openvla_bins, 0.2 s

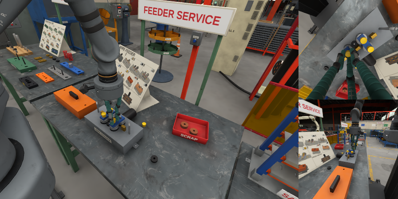R -156 85 617, -7 80 60, -80 -40 45, 19. Base. Camera 1385, 7 -80 -60

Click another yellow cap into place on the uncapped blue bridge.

128 131 130 128 128 128 18 128 128 128
